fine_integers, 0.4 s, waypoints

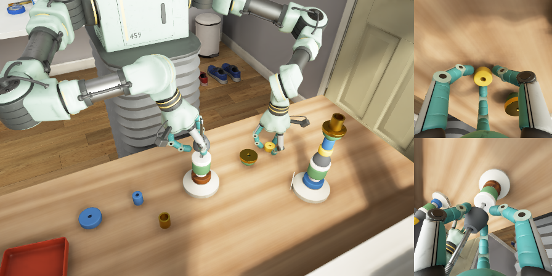R 467 -13 163, 14 35 -93, -97 -12 -19, 41, tips 0 -33 146, 19 11 144, -25 17 146. L 443 274 17, 0 0 -100, 99 -14 0, 40, tips 0 28 147, 25 -14 147, -25 -14 147. Camera 991 -264 724, -65 35 -68, 46 89 2
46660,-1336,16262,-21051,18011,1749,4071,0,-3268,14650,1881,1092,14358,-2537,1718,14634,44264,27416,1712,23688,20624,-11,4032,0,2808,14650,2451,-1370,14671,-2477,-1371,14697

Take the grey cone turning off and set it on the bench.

46673,-1226,21451,-23024,19702,618,2588,0,-2485,14441,1847,1079,14344,-1926,773,14366,44149,26761,7127,23736,20502,-41,10954,0,6384,14673,5506,-3189,14699,-5481,-3189,14724
